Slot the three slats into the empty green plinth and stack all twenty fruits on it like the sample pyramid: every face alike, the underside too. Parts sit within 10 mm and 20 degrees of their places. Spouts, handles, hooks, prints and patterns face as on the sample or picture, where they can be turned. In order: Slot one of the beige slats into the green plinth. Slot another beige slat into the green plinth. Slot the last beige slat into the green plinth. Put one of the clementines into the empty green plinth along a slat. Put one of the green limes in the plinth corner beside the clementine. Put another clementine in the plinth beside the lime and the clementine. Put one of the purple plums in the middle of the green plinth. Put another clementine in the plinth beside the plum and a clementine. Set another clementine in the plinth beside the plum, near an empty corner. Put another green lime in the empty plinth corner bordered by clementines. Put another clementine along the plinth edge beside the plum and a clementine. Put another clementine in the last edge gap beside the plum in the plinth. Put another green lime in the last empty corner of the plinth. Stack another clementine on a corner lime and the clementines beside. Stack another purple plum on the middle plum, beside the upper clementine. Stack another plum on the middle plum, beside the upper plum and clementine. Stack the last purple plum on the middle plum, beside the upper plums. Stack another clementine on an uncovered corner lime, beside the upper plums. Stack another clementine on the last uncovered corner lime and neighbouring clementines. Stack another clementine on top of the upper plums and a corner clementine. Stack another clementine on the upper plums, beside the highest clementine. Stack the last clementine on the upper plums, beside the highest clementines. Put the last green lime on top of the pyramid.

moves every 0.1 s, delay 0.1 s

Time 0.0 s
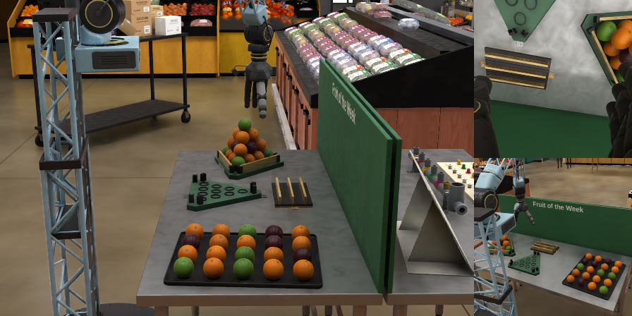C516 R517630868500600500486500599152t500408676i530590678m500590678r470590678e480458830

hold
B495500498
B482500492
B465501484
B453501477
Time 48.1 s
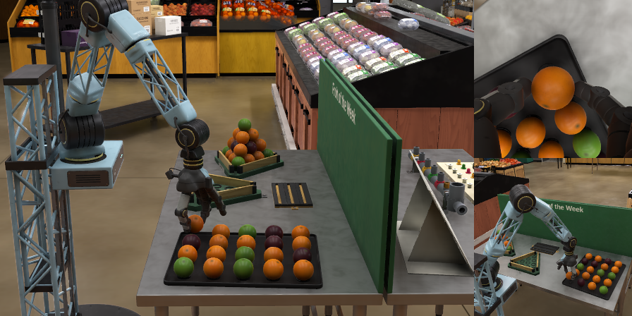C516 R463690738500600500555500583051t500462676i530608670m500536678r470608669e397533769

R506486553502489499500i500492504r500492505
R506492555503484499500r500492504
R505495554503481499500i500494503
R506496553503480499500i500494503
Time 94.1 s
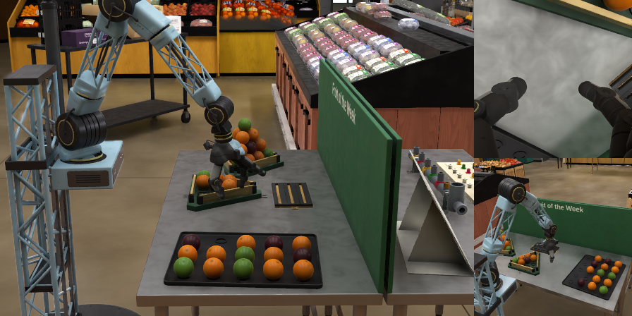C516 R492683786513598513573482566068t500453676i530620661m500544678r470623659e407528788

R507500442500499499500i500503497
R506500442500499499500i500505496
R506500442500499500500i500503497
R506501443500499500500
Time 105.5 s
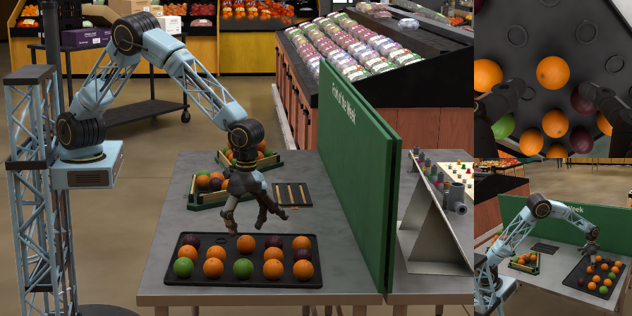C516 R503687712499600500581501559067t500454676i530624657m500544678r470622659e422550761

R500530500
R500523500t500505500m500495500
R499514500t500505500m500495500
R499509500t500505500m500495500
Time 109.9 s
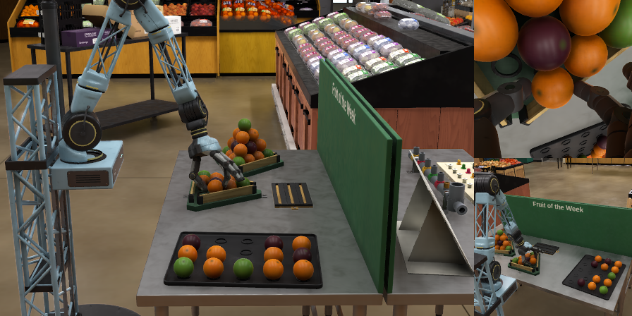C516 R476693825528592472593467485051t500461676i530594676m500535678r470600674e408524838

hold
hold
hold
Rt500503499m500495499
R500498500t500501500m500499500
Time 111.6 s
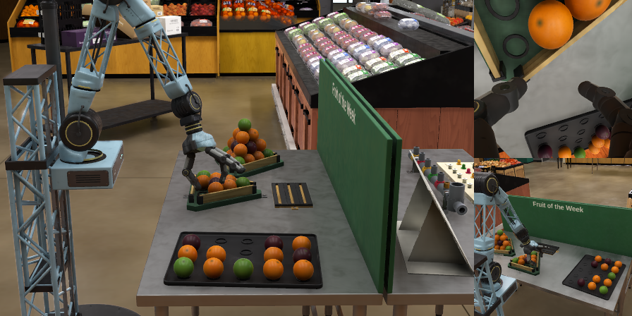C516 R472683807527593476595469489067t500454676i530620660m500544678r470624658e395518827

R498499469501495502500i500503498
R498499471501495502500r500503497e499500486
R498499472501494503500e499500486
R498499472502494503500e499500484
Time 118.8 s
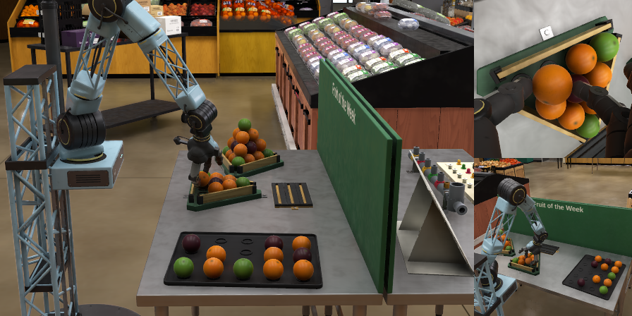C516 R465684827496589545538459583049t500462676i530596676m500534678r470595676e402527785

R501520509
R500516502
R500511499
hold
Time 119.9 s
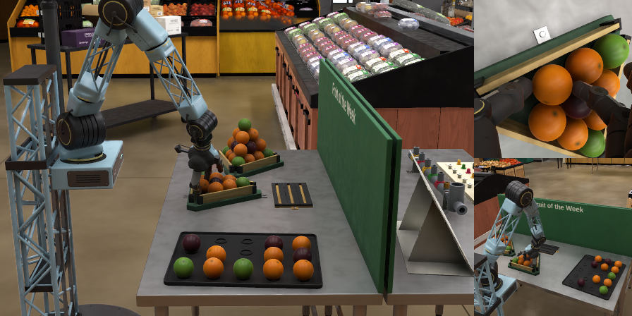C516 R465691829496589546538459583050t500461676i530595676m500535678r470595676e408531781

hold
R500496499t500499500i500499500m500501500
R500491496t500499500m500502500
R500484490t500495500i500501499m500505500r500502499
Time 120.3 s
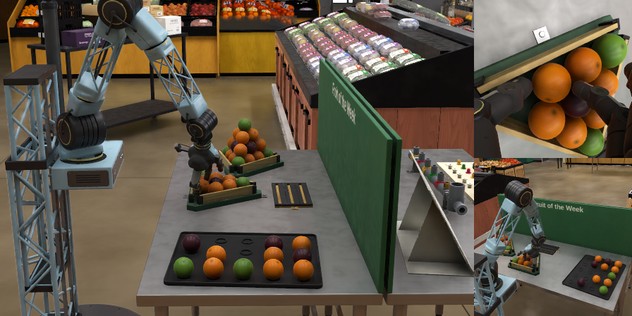C516 R465689829496589546538459583052t500461676i530595676m500536678r470595676e407530782

R500480482t500492500i500515491m500509500r500515492
R500481468500499500500t500493500i500519489r500517491
R500486456500498500500t500496500i500520488r500516490
R500492446498497500500i500516489r500515490
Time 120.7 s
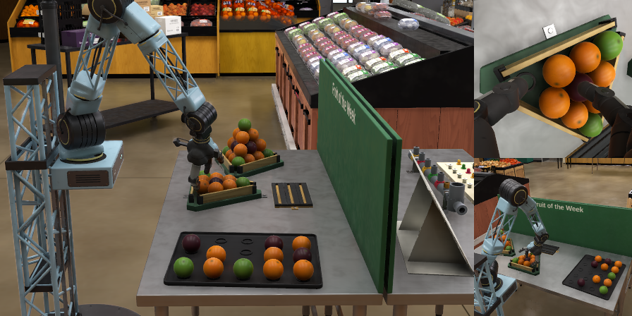C516 R465682817496589546536459583067t500454676i530613666m500544678r470610668e399527783

R499496443496495500500i500510492r500513490
R499499443494494500500i500506495r500510492
R499500442494493499500i500503497
R499501442493492499500i500503497r500505496
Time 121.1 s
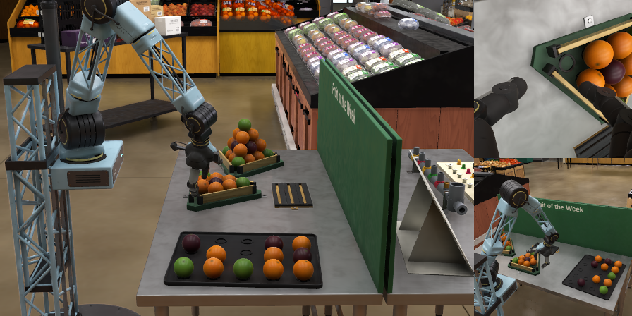C516 R464681794494591540530463588067t500454676i530622659m500545678r470621661e396528779

R499501442493492499500i500503497
R500501443492492499500i500504496
R500501442493492498500r500501499
R499501442493492498500
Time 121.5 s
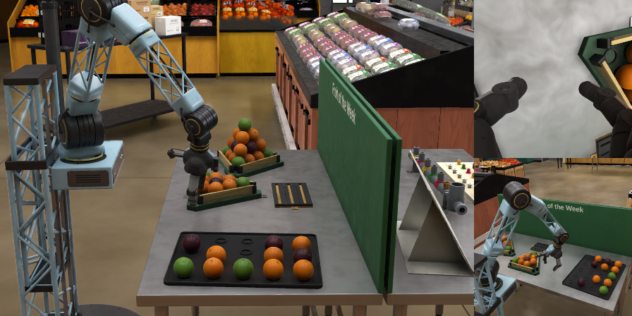C516 R463681771492595531519471594068t500454676i530622660m500545678r470625657e395530774

R499501442493493498500
R499501442492493498500
R499501442493492498500
R499502442493492498500
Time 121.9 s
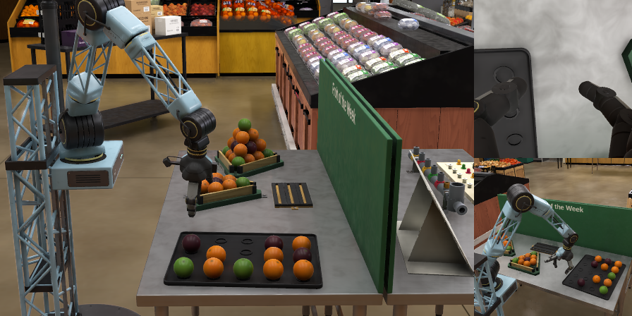C516 R462682747492597522508479597068t500454676i530622660m500545678r470625657e394532768

R499502442493492497500
R499501443493492497500
R499500442493492497500
R499501442493493497500
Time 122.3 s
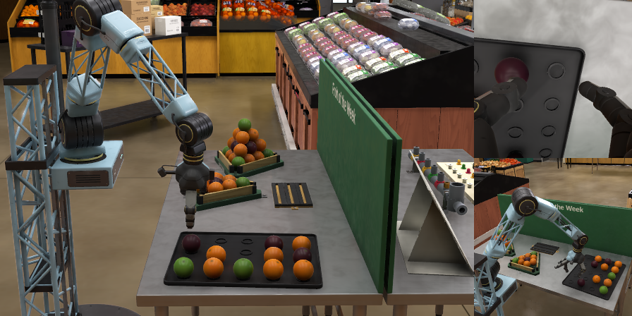C516 R461682723493599513496487599068t500454676i530622660m500545678r470625657e393536761

R499502442493493497500
R499501442493493496500
R499501443494492496500
R499501444495494497500
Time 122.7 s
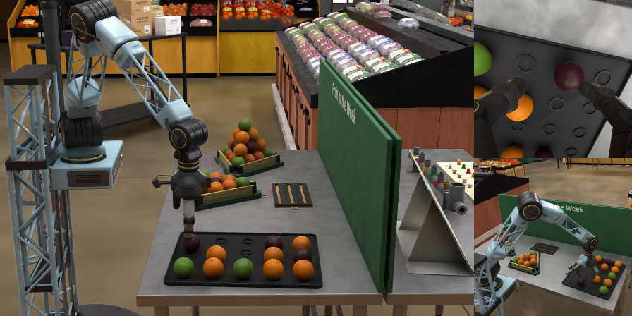C516 R460683700497600505486495599068t500454676i530622660m500545678r470625657e392541753

R499501448496495497500
R500502453497497498500
R499502460
R500503469
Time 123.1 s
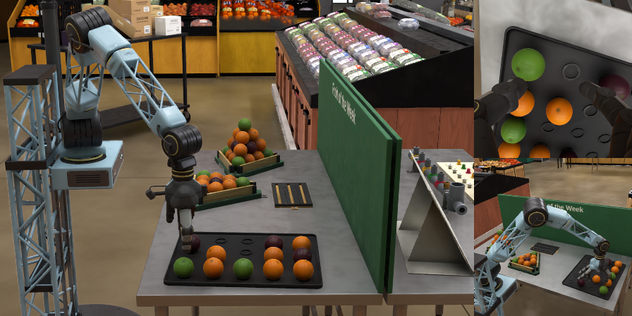C516 R459683680499600502481498598068t500454676i530622660m500545678r470625657e391547744

R500504476
R500505486
R500506494
R500504500499499500500
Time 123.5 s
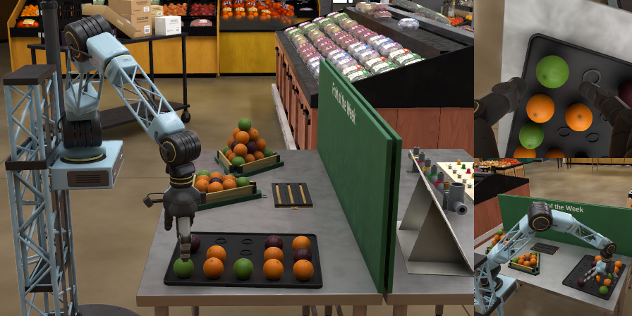C516 R459685673499600501481498598068t500454676i530622660m500545678r470625657e391551740

hold
hold
hold
hold
R500510500t500504500i500503497m500496500
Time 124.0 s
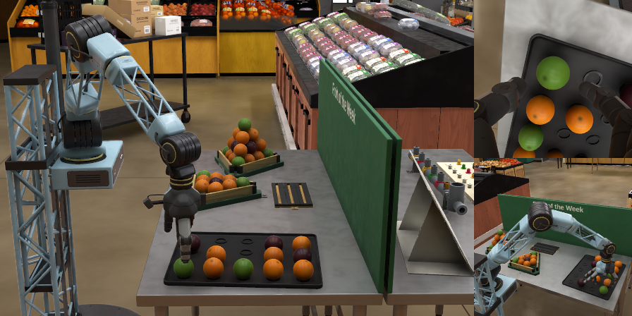C516 R459686674499600501480499598068t500454676i530622660m500545678r470625657e391551741

R500520500t500505500m500495500
R500524500t500505500m500495500
R500519501t500505500m500495500
R500511501t500505500m500494500
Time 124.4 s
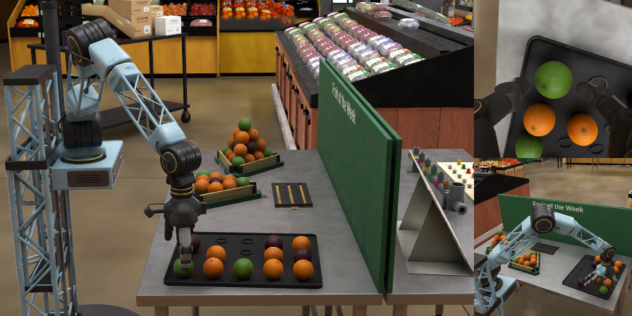C516 R459694674499600501480499598058t500458676i530621660m500540678r470625657e393555738

R500506500t500505500m500494500
Rt500505500m500494500
Rt500505500m500499500
R500500500t500501499m500498499
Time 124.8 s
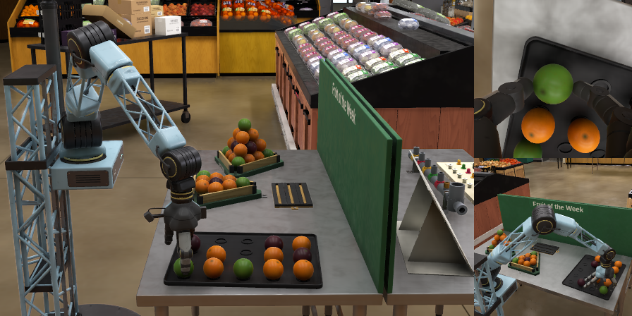C516 R459695674499600501480499598050t500463676i530621660m500536679r470625657e394555737

Rt500503499i500502498m500492498r500497502
Rt500506499i500499501m500487497r500494506
Rt500507498i500494505m500487497r500493506
Rt500508498i500492506r500492506
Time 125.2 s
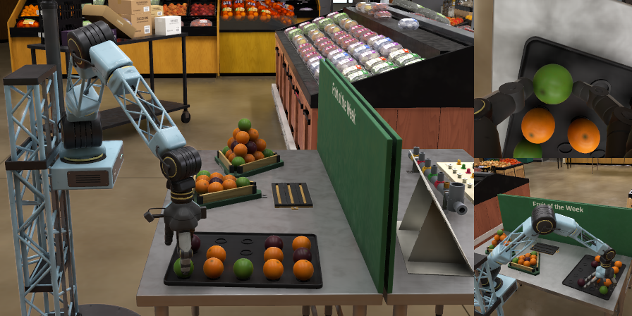C516 R459695674499600501480499598048t500463676i530619662m500534678r470621660e394555737

R500499500i500492506r500492506
R500495500i500494504r500492506
R500490501i500494504r500492505
R500481503i500495503r500492505
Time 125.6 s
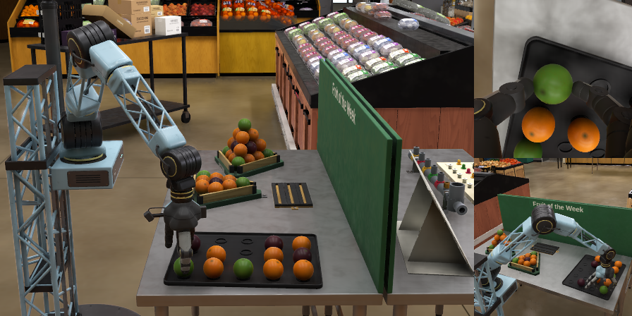C516 R459694674499600501480499598047t500464676i530610669m500534678r470610668e393554738

R500473509i500494503r500492505
R501469522i500495503r500492505
R501472537500499500500i500495503r500492504
R501480550500497500500i500494503r500495502
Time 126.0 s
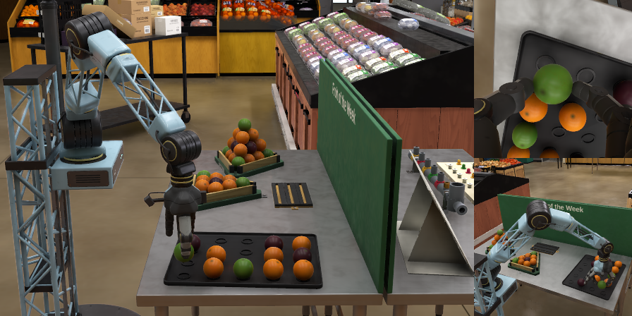C516 R460684679500600500480500598047t500464676i530604672m500534678r470602673e391549743

R501487556500495500500i500497502r500497501
R501493558500494500500i500498501r500496501
R501496559501493500500i500498501
R501498559501492500500i500499500
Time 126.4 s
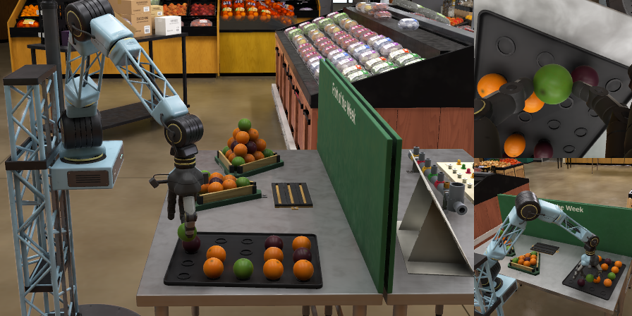C516 R460679704500600499472501596047t500464676i530599675m500534678r470595676e389536759

R502498558501492500500
R501498558501493501500i500499500
R501498559501493501500
R501498559501492500500i500497501
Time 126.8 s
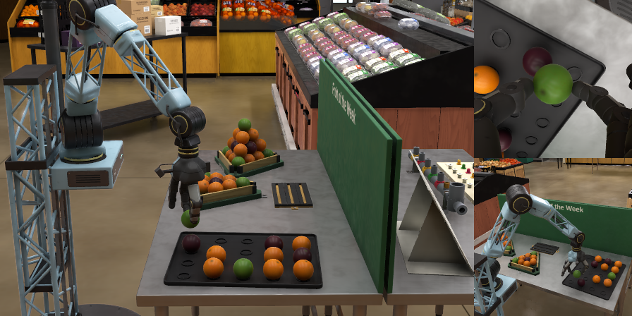C516 R461678728500600500462500593047t500464676i530598675m500534678r470594676e389529770

R502498559501492500500
R502498558501493500500
R502498558501493500500
R501497558501492500500
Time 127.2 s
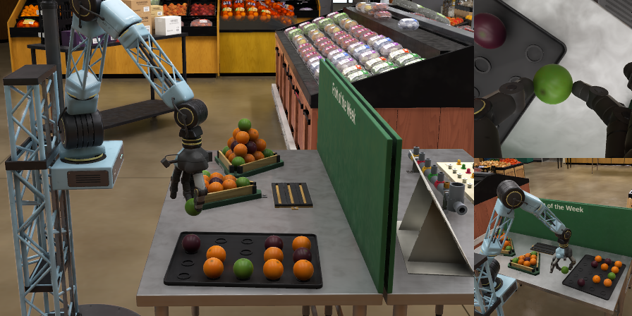C516 R462678752500600500453500588047t500464676i530595676m500534678r470594676e388524782

R501498559501492500500
R501498559501492500500
R501498558500493500500
R501498558500493500500
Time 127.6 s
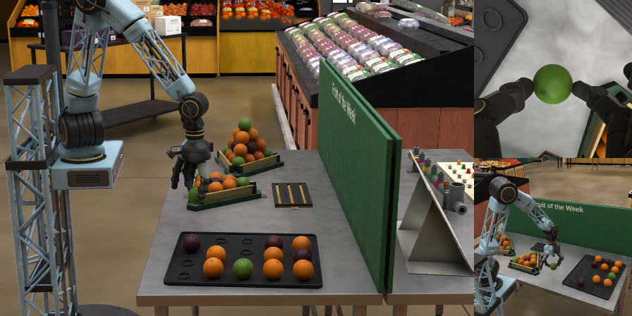C516 R463677775500600499443500583047t500464676i530595676m500534678r470594676e388521792

R501498559501493500500
R502498559501493500500
R501499558501494500500
R501503556501495501500
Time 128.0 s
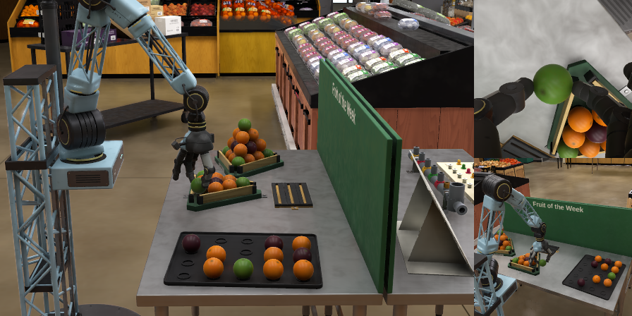C516 R464676799500600499436501577047t500464676i530595676m500534678r470594676e389519801

R501507552
R502515541
R501521530
R500524515
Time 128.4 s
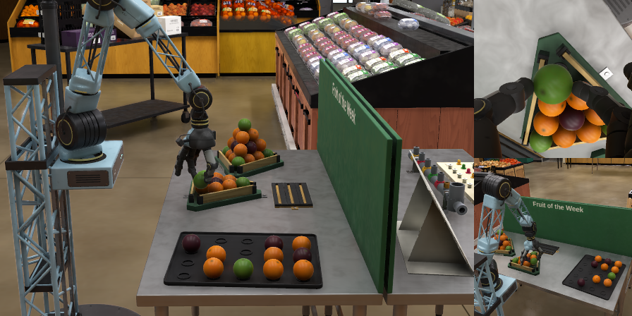C516 R465680815499600499434500575047t500464676i530595676m500534678r470594676e393520804

R500522506
R499517500
R500511500
hold
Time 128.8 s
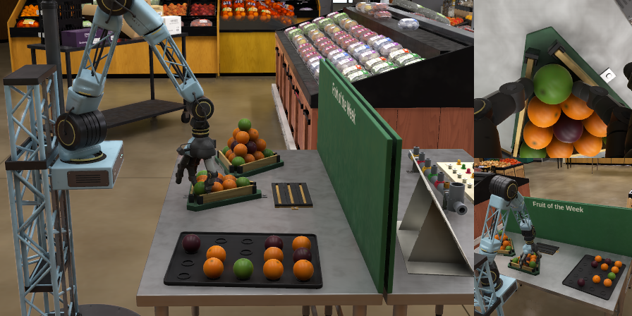C516 R465689818499600500434499575047t500464676i530595676m500534678r470594676e402523801

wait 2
Rt500504500m500494499
R500499500t500501500m500499500
Rt500499500m500501500
R500498500
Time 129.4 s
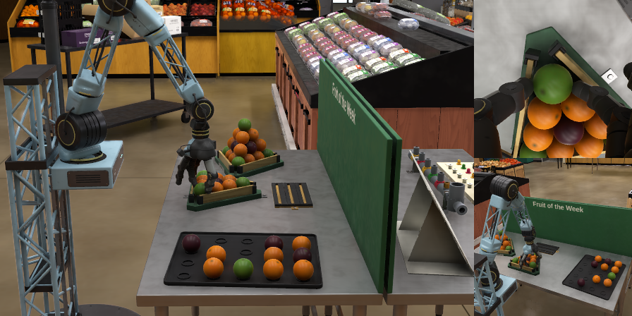C516 R465689818499600500434500575050t500463676i530595676m500536678r470594676e403523800

R500495500t500499500m500501500
R501490499t500499500i500502499m500501500r500502499
R503483495t500495500i500505497m500505500r500506498
R508479488t500492500i500516491m500508500r500517491
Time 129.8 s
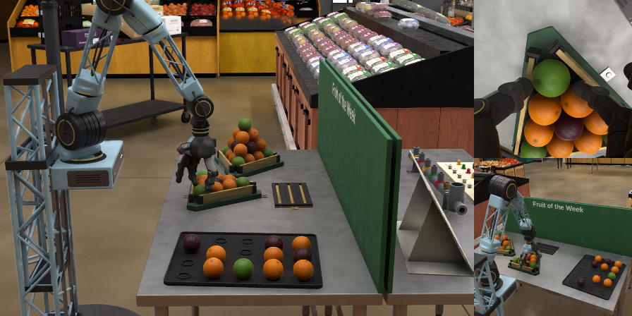C516 R465685817499600500434500575053t500461676i530597675m500537678r470596675e400522801

R517482477t500492500i500517490r500520489e491499490
R527488465i500516490r500519488e502505480
R533494457500502500500i500513491r500514490e511509474
R535498453500503500500i500510492r500509493e516512473
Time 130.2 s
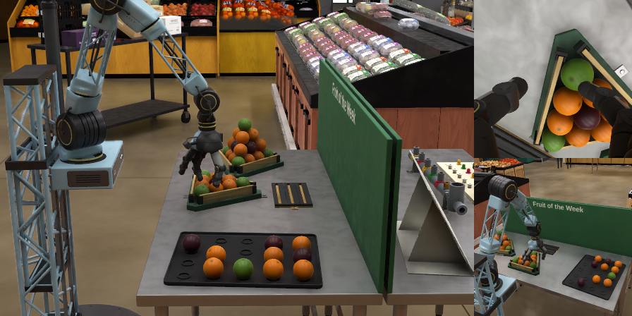C516 R474680804499600500435499576067t500454676i530616664m500544678r470619662e399523795

R536501453500504499500i500508494r500506495
R537502452499504499500i500505496
R536502452499504500500
R536501452499504500500
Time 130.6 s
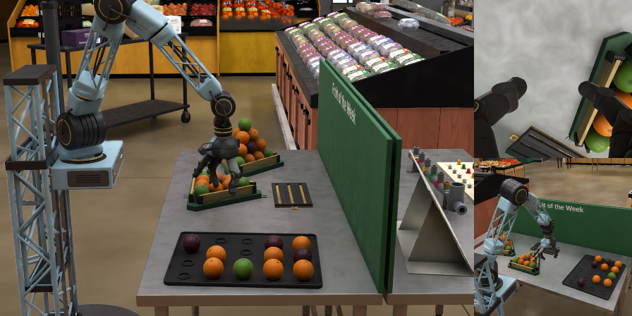C516 R487680787499600501438499579067t500454676i530625657m500544678r470624658e404528786

R536502452499504499500
R536502452499505499500
R536502453499505499500
R537502452499504500500
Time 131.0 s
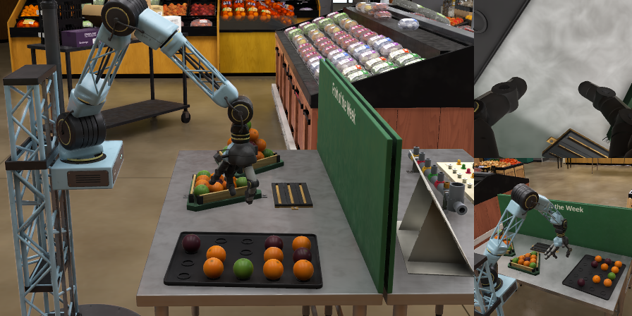C516 R503681765499600500444499583067t500454676i530624658m500544678r470624658e414538773

R536502452499504500500
R536502453500504499500
R536502453499504499500
R536502452499504499500
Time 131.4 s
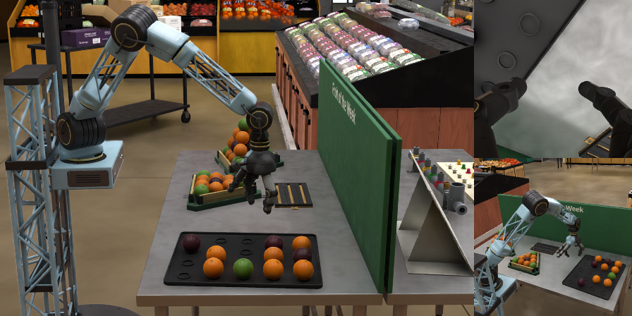C516 R517682746499600501449499586067t500454676i530624658m500544678r470624658e423549763

R536502453499505499500
R536502453499505499500
R535502454499504499500
R534502457
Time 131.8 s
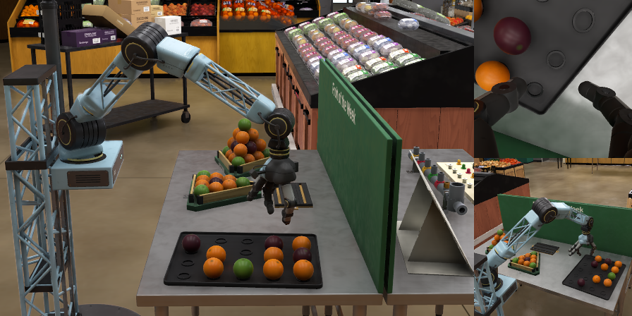C516 R531682726499600501455499589067t500454676i530624658m500544678r470624657e432562755

R529502462499502499500
R525502467
R521503474
R516504480
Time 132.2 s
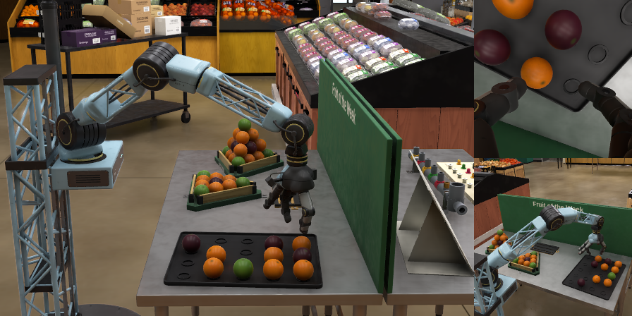C516 R541684712499600501456499590067t500454676i530624658m500544678r470624657e440576751

R509506489
R504505496
R501504500
hold
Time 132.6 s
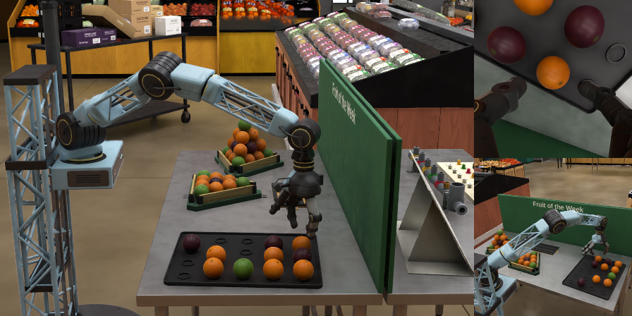C516 R544686709500600500456500590067t500454676i530624658m500544678r470624657e442580750

hold
R500499500
hold
R500507500t500504500m500496500
R499519500t500505500m500495500
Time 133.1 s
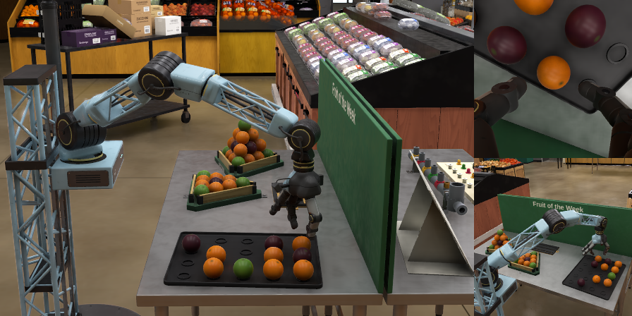C516 R544686709500600500456500590066t500454676i530624658m500544678r470624657e442580750

R499528501t500505500m500495500
R500528501t500505500m500495500
R500521501t500505500m500494500
R500512500t500505500m500494500
